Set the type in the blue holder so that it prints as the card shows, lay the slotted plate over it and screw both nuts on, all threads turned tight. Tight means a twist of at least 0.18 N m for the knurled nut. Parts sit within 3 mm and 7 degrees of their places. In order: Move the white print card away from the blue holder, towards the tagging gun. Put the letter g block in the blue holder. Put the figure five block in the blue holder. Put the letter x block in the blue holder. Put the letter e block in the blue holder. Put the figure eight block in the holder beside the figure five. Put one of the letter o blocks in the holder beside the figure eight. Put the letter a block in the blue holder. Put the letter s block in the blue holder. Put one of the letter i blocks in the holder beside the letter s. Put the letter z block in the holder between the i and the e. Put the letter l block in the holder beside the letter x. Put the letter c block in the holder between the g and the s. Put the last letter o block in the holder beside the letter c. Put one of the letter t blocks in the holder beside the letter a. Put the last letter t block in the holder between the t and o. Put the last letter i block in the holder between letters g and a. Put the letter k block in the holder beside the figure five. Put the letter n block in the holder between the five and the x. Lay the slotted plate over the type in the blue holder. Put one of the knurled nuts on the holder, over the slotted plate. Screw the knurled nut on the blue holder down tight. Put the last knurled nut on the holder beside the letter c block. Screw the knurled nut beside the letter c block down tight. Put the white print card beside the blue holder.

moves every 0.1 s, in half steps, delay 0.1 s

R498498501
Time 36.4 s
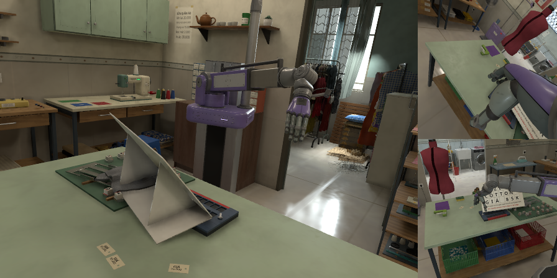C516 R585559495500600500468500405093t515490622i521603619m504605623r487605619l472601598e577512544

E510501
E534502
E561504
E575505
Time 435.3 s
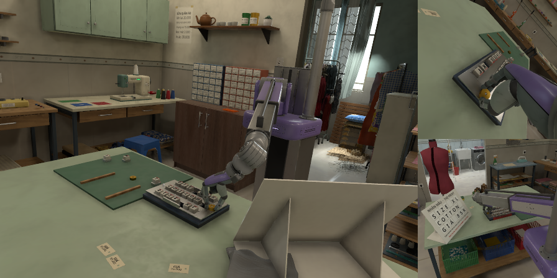C516 R513618466499600500409500542019t515530622i525562623m508565623r493528565l483531557e546563481

R503496503500476500500
R500496503500458500500t499495499i499503500m501505500r499500501
R500496503499422499500t499494500i500511500m500508500r499501505l499501504
R500496503499398499500t500496500i499510500m499507500l499500506
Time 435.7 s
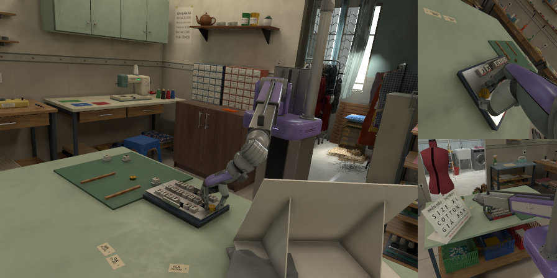C516 R513618466500600500402499521023t515528622i524565623m508567623r493528565l483531557e547562488

R501496504500390500500i500504499m498502500l500500509
R499498504499408501500i500498499m499499500r499502508l500501507
R499500504497446500500t500501500i500496500m499497500
R499502504497478500500r500501504
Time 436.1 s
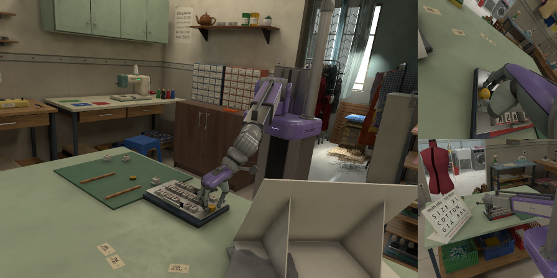C516 R513618466500600501412500452033t515524622i524572623m507573623r492530572l482531565e543562505

Rr500501502l500500502
Rl500500504
Rt500508498i499496499m500496499r500500499l501500501
Rt501519494i499490498m500490497r500499496l501499498
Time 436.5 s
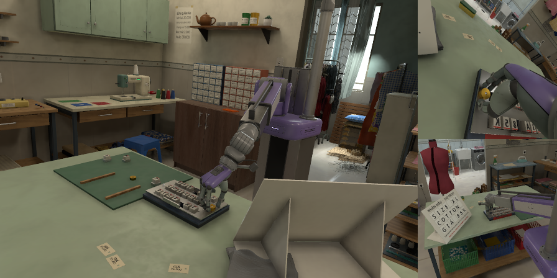C516 R513618466500600500418500443030t516525621i524570623m506571623r491531577l482532569e542562508

Rt503530488i498484496m500485494l501499496
R497500503500518500500t503529486i498484495m499485494r500499496l501499496
R497500503500546500500t503529486i498484496r500499496l502500496
R497498503500568500500t503529486m499486495r500499496l502500496
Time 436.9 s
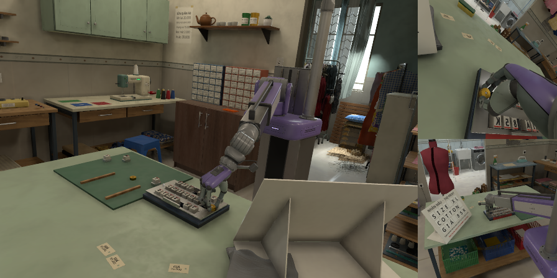C516 R513618466500600500415500447017t516532620i523565622m506565621r492531574l482531565e543562507

R499498504500576500500t503529486i498484496r500499496l501500496
R499500504500578500500t503531485i498482495m500484494r500499496l500499496
R499500504501578499500
R499500504503578500500r500499496l500500497
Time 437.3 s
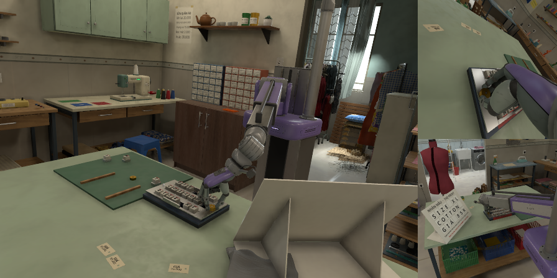C516 R513618466500600499400500495016t517533620i523564623m505564622r492529569l483531560e547562496

R499500504503578500500
R500500506501560499500r500500496
R500500506501530499500
hold
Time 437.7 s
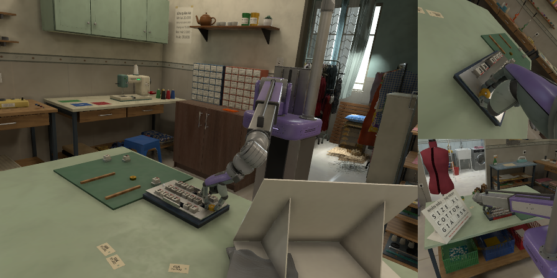C516 R513618466500600499410500544016t517533620i524563623m505564622r492528566l483531557e546563481

hold
R500500506500496500500t502525489i498487496m500489495r500500498
R500500506500490500500t500509497i499496499m500496499r500500499
R502500507500480500500t500499500i500501500m500501500r500500501
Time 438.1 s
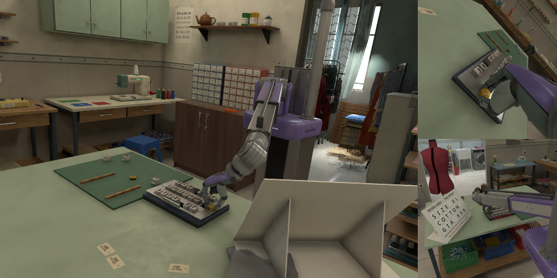C516 R513618466500600500411500546016t517532621i524563623m505564622r492529565l483531557e546563480

R500500506500474500500r500500501
R500498506500474500500t499500500m500501500
R499494504500470500500t499500500i500501500m500502500r500500499
R497484506500448500500t499499499i500502500m500503500
